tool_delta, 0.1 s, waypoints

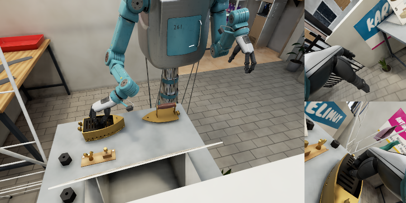R -254 550 507, -30 95 -11, -92 -32 -24, 3, tips 15 36 124, 21 54 125, 4 55 125. L 427 377 720, 0 100 0, -37 0 93, 96, tips 15 12 123, 21 -106 124, 4 -106 125. Base. Camera 618, -1 65 76, 100 1 0

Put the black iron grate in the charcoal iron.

R500498511509500500497t502515494i499490495m500495498 L500500500 B500500500
